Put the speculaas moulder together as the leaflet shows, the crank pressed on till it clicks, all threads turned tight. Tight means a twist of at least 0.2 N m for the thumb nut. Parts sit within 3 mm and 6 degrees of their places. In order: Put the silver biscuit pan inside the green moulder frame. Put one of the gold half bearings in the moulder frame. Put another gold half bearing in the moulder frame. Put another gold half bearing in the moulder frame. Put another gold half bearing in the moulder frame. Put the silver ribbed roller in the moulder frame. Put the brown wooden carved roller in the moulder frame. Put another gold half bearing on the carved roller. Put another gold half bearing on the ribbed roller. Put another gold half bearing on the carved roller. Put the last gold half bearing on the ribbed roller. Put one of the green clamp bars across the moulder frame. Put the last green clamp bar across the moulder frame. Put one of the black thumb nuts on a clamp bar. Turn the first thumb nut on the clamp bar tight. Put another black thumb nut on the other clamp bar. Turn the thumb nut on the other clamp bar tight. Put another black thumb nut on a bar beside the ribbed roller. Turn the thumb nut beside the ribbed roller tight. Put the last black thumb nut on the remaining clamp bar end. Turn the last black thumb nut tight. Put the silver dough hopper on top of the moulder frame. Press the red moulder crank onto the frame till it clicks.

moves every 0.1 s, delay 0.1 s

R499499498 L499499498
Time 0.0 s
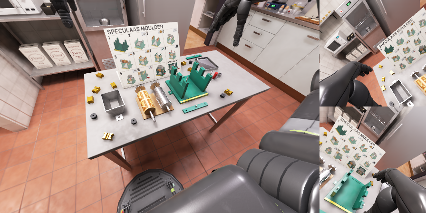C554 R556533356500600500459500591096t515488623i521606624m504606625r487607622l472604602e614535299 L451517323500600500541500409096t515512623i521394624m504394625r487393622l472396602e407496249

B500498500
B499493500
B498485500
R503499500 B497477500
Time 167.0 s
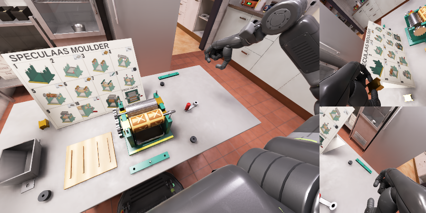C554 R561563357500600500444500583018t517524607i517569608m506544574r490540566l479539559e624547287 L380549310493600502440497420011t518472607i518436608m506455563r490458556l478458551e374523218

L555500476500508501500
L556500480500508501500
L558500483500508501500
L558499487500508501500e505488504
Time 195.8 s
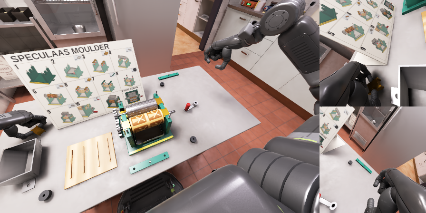C554 R560563357500600500444500583018t517524607i517569608m506544574r490540566l479539559e624547287 L374614297500600500458500409011t518472607i518436608m506456567r491460559l479460553e368546202

L500475500500501500500
L503460500501502500500
L509452500501503500500m500499498r499499499l500499499e501486495
L519449501501505500500
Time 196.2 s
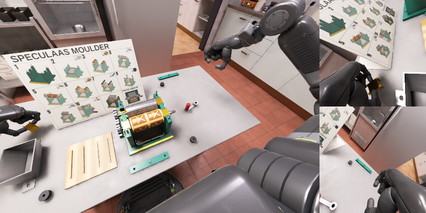C554 R560563357500600500444500583018t517524607i517569608m506544574r490540566l479539559e624547287 L375603297500600501456501410011t518472607i518436608m506456564r491459557l479460552e368545200

L530453502502508500500
L543465503503510500500r500499499
L550476504503512499500
Re500501500 L555483504503513499500e501490513
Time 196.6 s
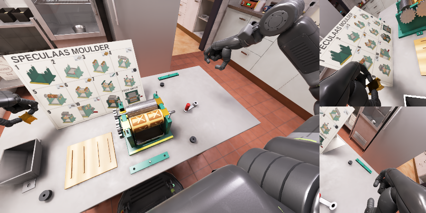C554 R560564358500600500444500583018t517524607i517569608m506544574r490540566l479539559e624547287 L388587299500600504446504416011t518472607i518436608m506455563r490458556l478459551e368540200

L555486504503512499500e502489515
L556487504503512500500e502489517
L556488504503512499500e503490521
L555487504503512499500e504489524
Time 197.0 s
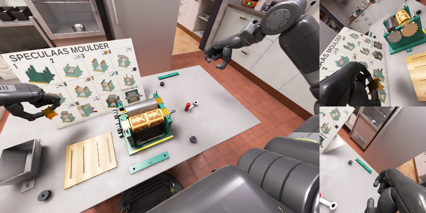C554 R561563357500600500444500583018t517524607i517569608m506544574r490540566l479539559e624547287 L411581300502600508432507427011t518472607i518436608m506455563r490458556l478459551e369535206

L555487503503512499500e505488525
L555487504504512499500e507487528
L556488503504513499500e510486532
L555488504503512499500
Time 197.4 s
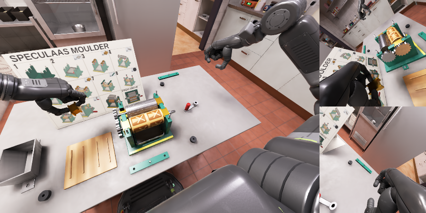C554 R560563357500600500444500583018t517524607i517569608m506544574r490540566l479539559e624547287 L433577303504599512421510439011t518472607i518436608m506455563r490458556l478459551e371530217

L555488504503512499500
L556488504503512499500e517486537
L554489503504512499500e520485536
L545497502503510499500
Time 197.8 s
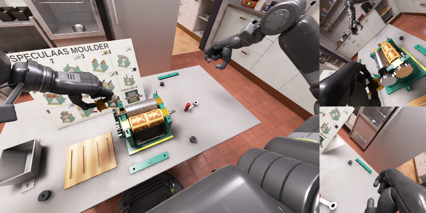C554 R560563357500600500444501583018t517524607i517569608m506544574r490540566l479539559e624547287 L456572305507599515412513454011t518472607i518436608m506455563r490458556l478459551e376525231

L535508501502508499500
L519516500
L506517500
L500512499501500500500t499493497r500499499
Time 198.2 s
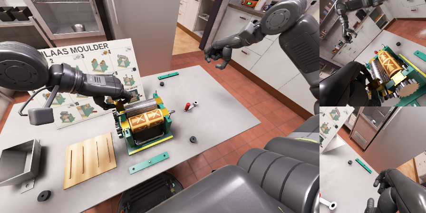C554 R560563357500600500444500583018t517524607i517569608m506544574r490540566l479539559e623547287 L468576306509598516408514463011t518472607i518436608m506455563r490458556l478459551e382523241

hold
hold
hold
hold
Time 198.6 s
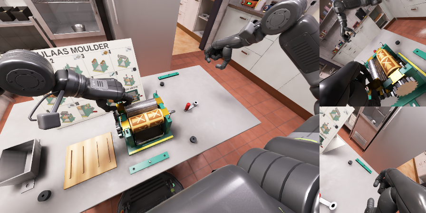C554 R560563357500600500444500583018t517524607i517569608m506544574r490540566l479539559e624547287 L469578306508598517408514463011t517472607i518436608m506455563r490457556l478459551e382524242

L498499498
L497500498498501500500
L497501498497501501500
L497501498497501501500
L498501498
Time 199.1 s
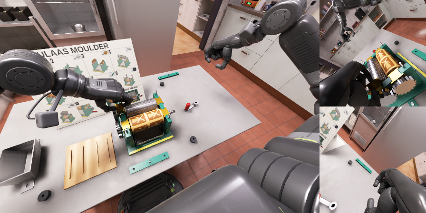C554 R560563357500600500444500583018t517524607i517569608m506544574r490540566l479539559e624547287 L468579306508599514408513463011t517472607i518436608m506455563r490457556l478459551e382525243

L499501499
L500501499
L501501499
L501500498
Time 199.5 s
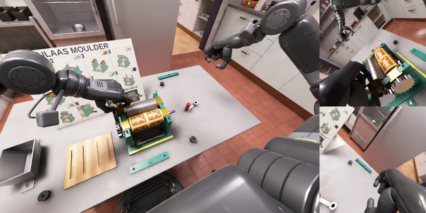C554 R560563357500600500444500583018t517524607i517569608m506544574r490540566l479539559e624547287 L468580306508599513408512464011t517472607i518436608m506455563r490457556l478459551e382526243

L501499498
L501499498
L501499497
L500500497
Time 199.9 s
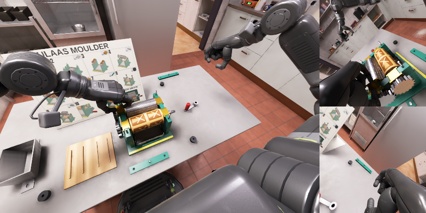C554 R560563357500600500444500583018t517524607i517569608m506544574r490540566l479539559e624547287 L468580305508599513408512464011t517472607i518436608m506455563r490457556l478459551e382525243

L499500498
L499501499
L499502499
L499502499497500501500
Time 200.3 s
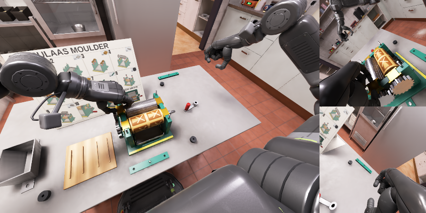C554 R560563357500600500444500583018t517524607i517569608m506544574r490540566l479539559e624547287 L468581305508599513408512464011t517472607i518436608m506455563r490457556l478459551e382526243

L500501500493499504500e509491509
L500500501490499506500
L501500502488500506500
L500500501490500504500
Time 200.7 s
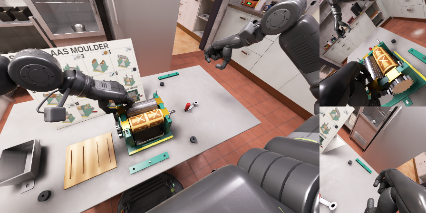C554 R560563357500600500444500583018t517524607i517569608m506544574r490540566l479539559e624547287 L468582306503600505408505462011t517472607i518436608m506455563r490457556l478459551e385524246

L500499500
hold
hold
hold
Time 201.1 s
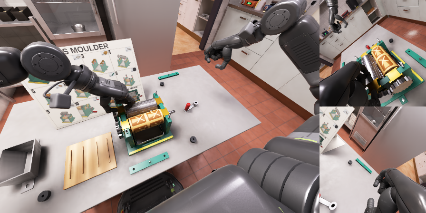C554 R560563357500600499444500583018t517524607i517569608m506544574r490540566l479539559e624547287 L468582306500600496408498462011t517472607i518436608m506455563r490457556l478459551e387523250

hold
Lt500495497i502507496
Lt500498499i501503499
Lt500501500i500499500
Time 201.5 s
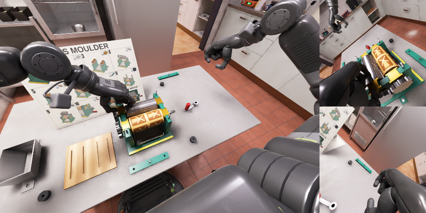C554 R560563357500600500444500583018t517524607i517569608m506544574r490540566l479539559e624547287 L468582306500600496408498462011t517472607i518436608m506455563r490457556l478459551e387523250

Lt500502500
Lt500503500i499497500
L499500499t500504500i499494500m500501505r500502504l500500503
Lm500501506r500501503l500501503
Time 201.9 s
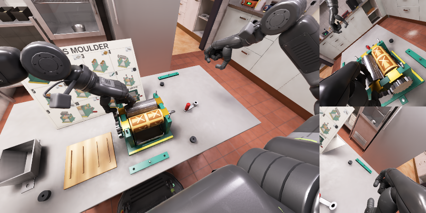C554 R560563357500600500444500583018t517524607i517569608m506544574r490540566l479539559e624547287 L468582306500600496408498462015t517474607i518434608m506455563r490457556l478459551e387523250

Lt500501499m500500506r500502506l501502506
L500498499i500500499m500500506r500501504l500501504
L500493499m500500505l500500503
L500488499m500500504r500500502l500500502
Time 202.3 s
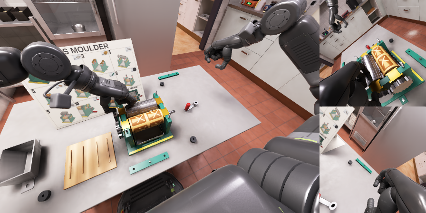C554 R560563357500600500444500583018t517524607i517569608m506544574r490540566l479539559e624547287 L468582306500600496408498462018t517476606i517430608m506456571r490460562l478460557e387523250

L499486498m500500502r500500502
L499488498r500500502
L499493499r500500502l501500501
Lr500500502
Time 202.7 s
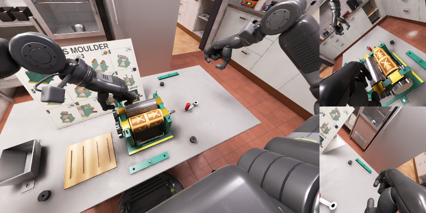C554 R560563357500600500444500583018t517524607i517569608m506544574r490540566l479539559e624547287 L468577306500600496408498462018t517476606i517431607m506456574r490460564l478461558e387522249

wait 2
Rt501500501i500501502
Rt501495508i498508510
Rt501482516i498522516
Rt501471515i499528513
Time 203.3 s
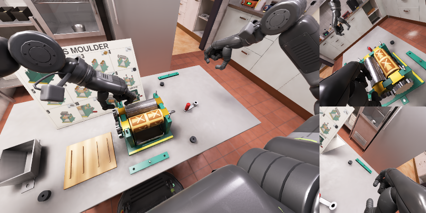C554 R560563357500600500444500583024t518521612i515575616m506544574r490540566l479539559e624547287 L468577306500600496408498462018t517476606i517431607m506456574r490460566l479460559e387522249

Rt498471507i500522505
Rt498483501i501513499
Rt497492499
hold
hold
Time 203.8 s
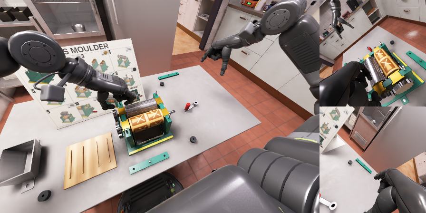C554 R560563357500600500444500583072t515488623i515605624m506544574r490540566l479539559e624547287 L468577306500600496408498462018t517476606i517431607m506456574r490460566l479460559e387522249

hold
R493505507500501500500t500505501i499495501 L498488498
R485513515500502500500t500510501i499489501 L495479497500498500500e501488493
R477521524500502500500t500512501i500488501 L484477495501491500500
R474524529501502500500t500513500i500491499e485486521 L472483492500483501500
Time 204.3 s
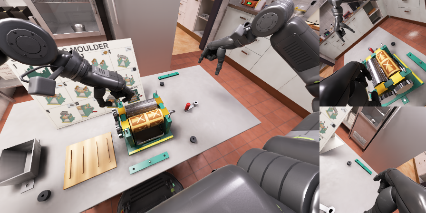C554 R557566361500600499446501584059t515496624i514595626m506544574r490540566l479539559e622545289 L467572305500600496408498460018t517476606i517431607m506456574r490460566l479460559e387519248

R470527532501503500500t500512500i500491500e482482524 L461487488501476501500
R469527532501503500500t500512500i500488500 L456491486501473500500
R470529533501503500500t500513500i500488500 L454494486501473500500
R470529534501503500500t500501500i501500500 L453494487500473500500
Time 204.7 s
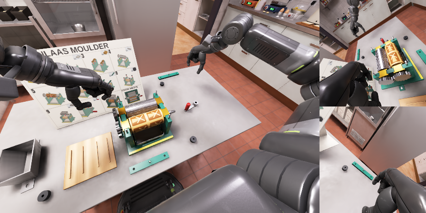C554 R545578374500600499449501586037t515511624i515582626m506544574r490540566l479539559e615539299 L452568301500600498426499432018t517476606i517431607m506456574r490460566l479460559e381514232

R470530535501503500500t501506500i501496500r500500499l500500499 L453494487500472501500e489497455
R469529534501503500500t500499500i500497500r499500500l500500501 L453494486500472501500e492498456
R469528534501503500500t500503500r500500501 L454494485501472501500
R470528533501503500500t500502500i500497500r500500501l500500501 L454494485501472501500
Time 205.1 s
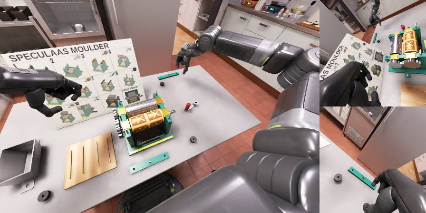C554 R533590388501600499452501588030t515515625i515577626m506544574r490540566l479539560e603536311 L433566296501600498457499410018t517476606i517431607m506456574r490460566l479460559e376514213

R472527532501503501500t501509499i501492499m500500499r500500498l500501498e461504526 L454494486500473501500e491517469
R475524528t500501500i500498500m500500501r500500499l500500499 L454494487500473501500e491522475
R483520520501502500500t499500500i500502500 L455495487500473501500e492522477
R491516510r500500501 L458495487500474501500
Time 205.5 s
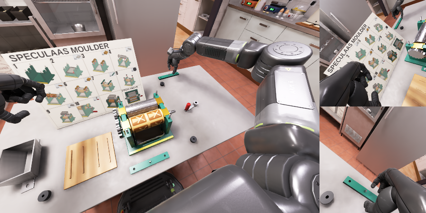C554 R522601401500600499455501589024t516520624i516573625m506544574r490540565l478539559e588538322 L415564291501600500495500400018t517476606i517431607m506456574r490460566l479460559e373520200

R498508503t500499500 L466495489500479502500
L474495492500484502500
L485497495500491501500
hold
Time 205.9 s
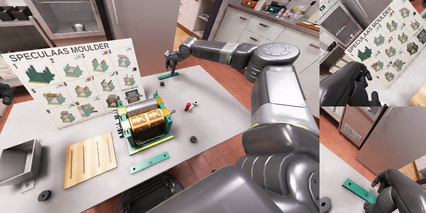C554 R521605402500600500456500590027t515518624i515576625m506544575r490540566l478539559e584540324 L402562287500600500522500402018t517476606i517431607m506456574r490460566l479460559e372526193

hold
R500499499
R500499499
hold
hold
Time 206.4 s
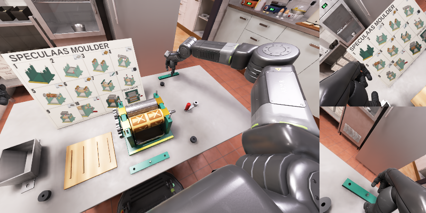C554 R521605402500600500456500590027t515518624i515576625m506544575r490540566l478539559e584540324 L401562287500600500523500403018t517476606i517431607m506456574r490460566l479460559e372526192

L501499499
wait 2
R501506501t500501500i500499500
R502514502t500506499i500495499m500500499r500500499
R501517502t500502500i500498500m500499500r500500501
R500514500t500503500i500498500r500500501
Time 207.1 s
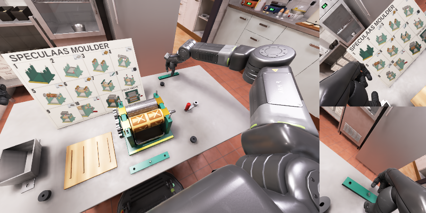C554 R521609403500600500456501590022t515521624i515573625m506544574r490540566l478539559e583541324 L401562287500600500523500403018t517476606i517431607m506456574r490460566l479460559e372526193

R500508499t500507499i500493499m500500498r500500499l501501499
Rt500501500i500499500m499500500r500500499l501500500
Rt500498500r501500500l500500501
Rm500500501r500500501
